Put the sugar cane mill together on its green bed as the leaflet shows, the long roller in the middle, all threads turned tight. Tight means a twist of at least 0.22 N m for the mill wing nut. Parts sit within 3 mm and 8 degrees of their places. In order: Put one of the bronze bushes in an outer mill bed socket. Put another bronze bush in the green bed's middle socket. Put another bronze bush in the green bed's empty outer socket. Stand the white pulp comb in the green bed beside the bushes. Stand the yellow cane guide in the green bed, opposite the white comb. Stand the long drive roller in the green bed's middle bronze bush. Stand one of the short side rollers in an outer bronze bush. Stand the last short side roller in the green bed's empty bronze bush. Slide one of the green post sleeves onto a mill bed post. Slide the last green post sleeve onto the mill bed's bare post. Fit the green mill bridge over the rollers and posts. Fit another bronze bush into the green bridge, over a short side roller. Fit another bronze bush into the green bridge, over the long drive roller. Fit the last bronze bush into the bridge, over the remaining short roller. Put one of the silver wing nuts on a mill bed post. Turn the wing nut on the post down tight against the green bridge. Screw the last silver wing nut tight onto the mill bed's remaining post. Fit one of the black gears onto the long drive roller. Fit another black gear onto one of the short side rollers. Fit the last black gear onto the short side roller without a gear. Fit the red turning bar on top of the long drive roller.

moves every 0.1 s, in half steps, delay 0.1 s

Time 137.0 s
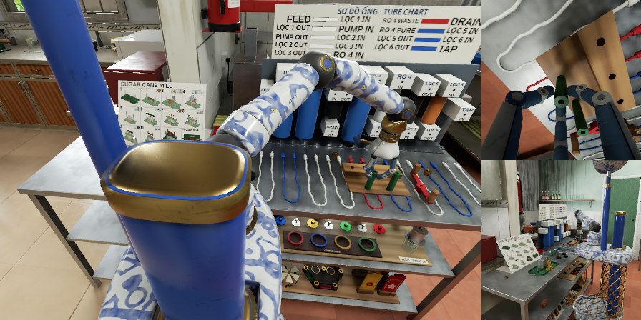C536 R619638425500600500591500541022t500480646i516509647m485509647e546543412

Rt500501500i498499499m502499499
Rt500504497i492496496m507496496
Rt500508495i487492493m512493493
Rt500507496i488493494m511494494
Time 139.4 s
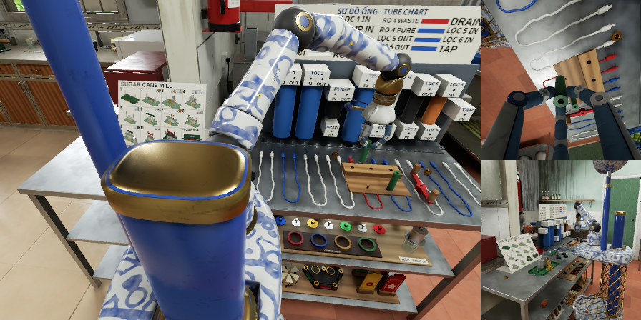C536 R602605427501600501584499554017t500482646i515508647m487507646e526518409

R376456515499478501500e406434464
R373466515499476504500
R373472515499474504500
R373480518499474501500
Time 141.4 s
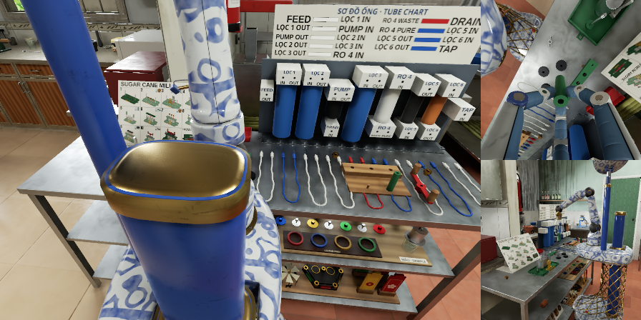C536 R465591443500600500498500600017t500482646i515508647m488507646e481490373

R369498516500472503500
R371500516500474503500
R369500516501474501500
R367500515501474501500
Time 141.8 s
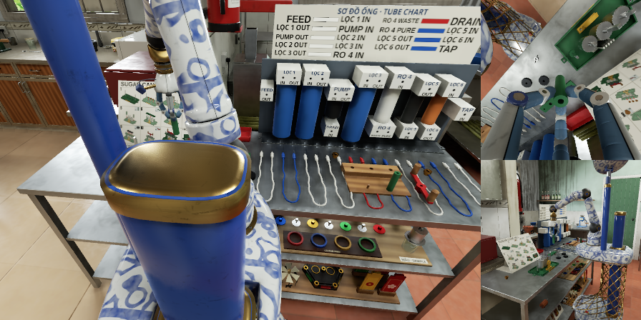C536 R438591446500600500478500597017t500482646i515508647m488507646e467495379

R369500516500476503500
R369502516500478503500
R366504516501478501500
R366508516501480501500
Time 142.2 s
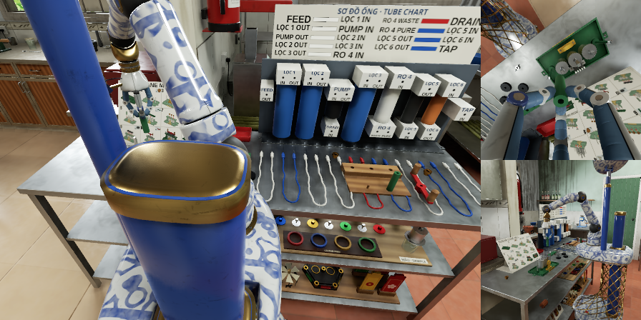C536 R409591449500600499460501592017t500482646i515508647m488507646e453503386

R370514515501482504500e424574534
R384528515501484504500
R402540510501486501500
R438546509501490501500
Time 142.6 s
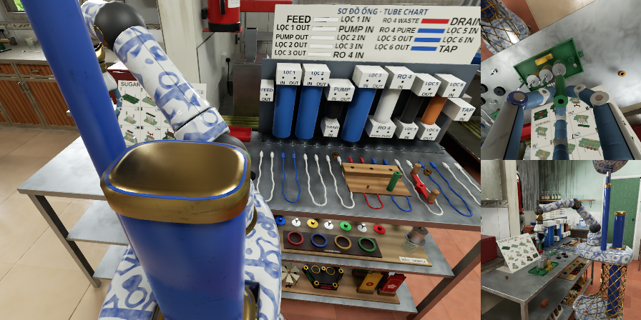C536 R382594452500600500448500586017t500482646i515508647m488507646e437519394

R469546506500494503500
R490530501
R497514500
R500504500501500501500
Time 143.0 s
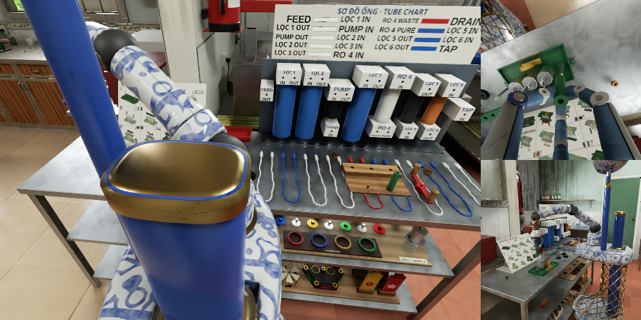C536 R373603453500600499444500583017t500482646i515508647m488507646e431529397

R500500500t501510496i485490491m511493494
hold
hold
hold
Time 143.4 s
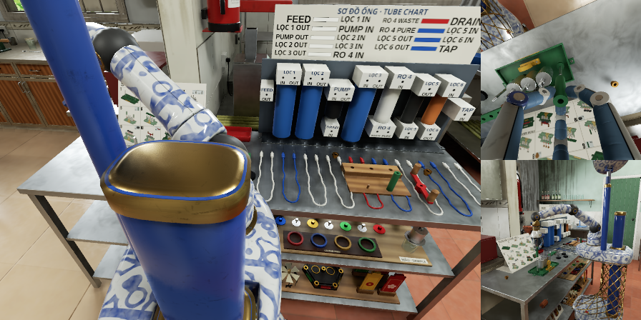C536 R373604453499600500444500583017t500482646i515508647m487507646e431529397

hold
hold
R501502501
R501506501499500501500t501511495m511494494
R501512501
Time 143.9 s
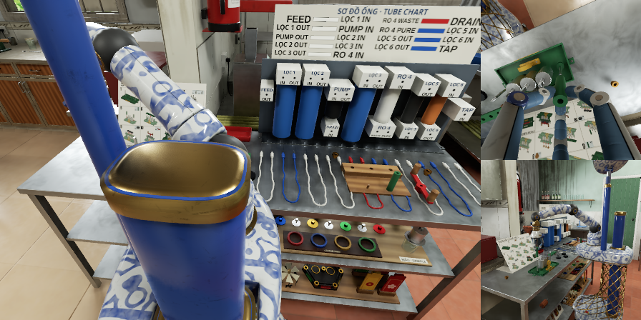C536 R373604453499600500444500583017t500482646i515507646m487506646e431529397

R501516501497500500500
R501516501
R500516500
R500512500
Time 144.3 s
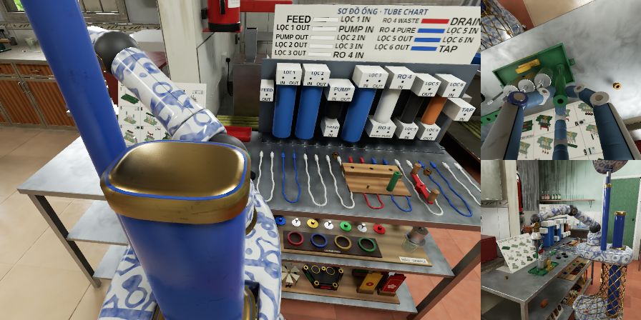C536 R373608454499600498444501583017t500482646i515508646m487507646e431530398

R500508500
hold
hold
Rt501511495m510494495
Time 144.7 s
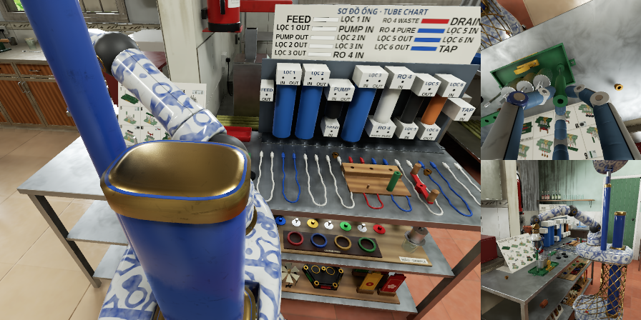C536 R373610454499600498444501583017t500482646i515508646m487507646e430531399

hold
R501500499
R501504499
R500510500
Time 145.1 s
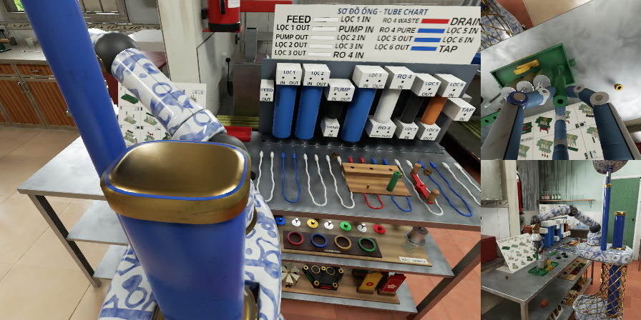C536 R373610453499600498444501583017t500482646i515508646m487506647e430531399

R500530500
R500550500
R501566499
R500570500
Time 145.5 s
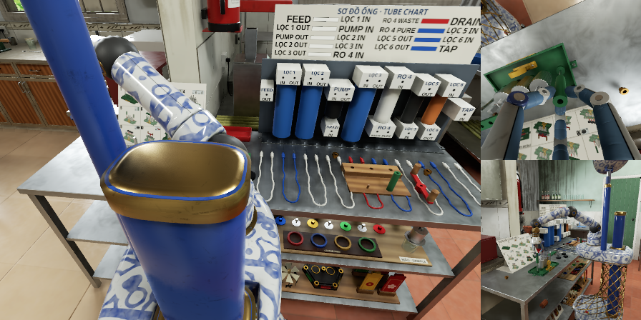C536 R373619453499600498444501583017t500482646i515508646m487506647e429533399

R500566500
R500556500
R501538499
R501518499
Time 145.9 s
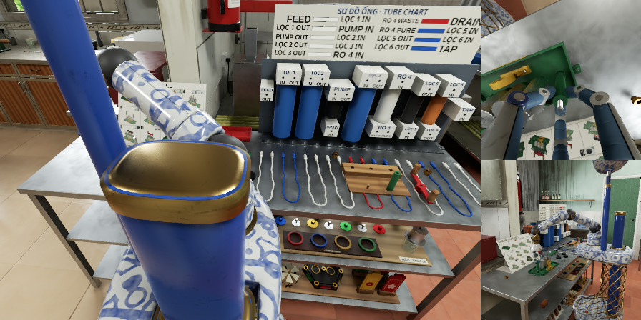C536 R373633453499600498444501583017t500482646i514508646m487506647e427539401

R500504500
hold
hold
R501500499t500506497i493495496m505498497
Rt500501500i499500500m501500500
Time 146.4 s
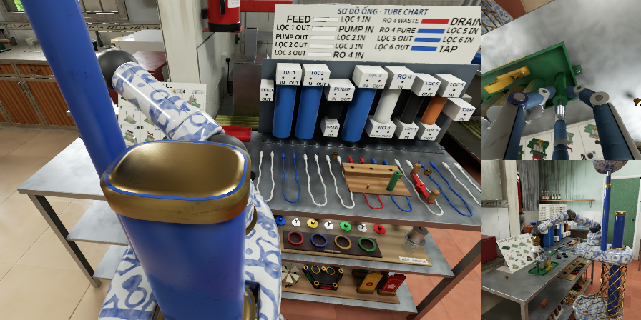C536 R373634453499600498444501583017t500482646i514508646m487506647e427540401

R500498500t500499500i501500500m499500500
Rt500498500i501500500m499500500
Rt500498500i501501500m498501500
Rt500497500i502501500m497502500
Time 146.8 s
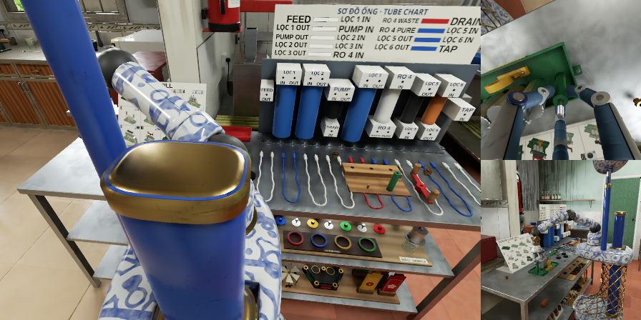C536 R373634453499600498444501583021t500480646i516509647m485507647e427540401

Rt500495500i505503499m494504500
Rt500497500m495504500
Rt500499500i503502500
hold
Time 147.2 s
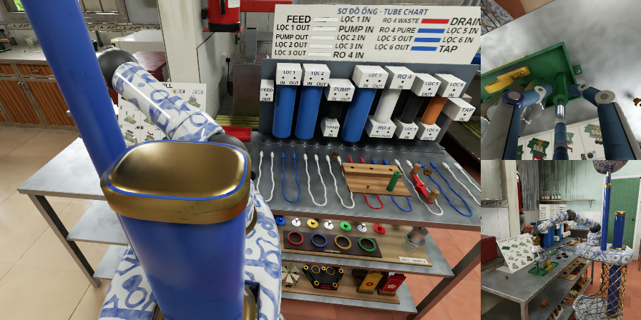C536 R373634453499600498444501583031t500476647i520511646m480511647e427540401

R500496500
R500492500
R501478499
R501460499
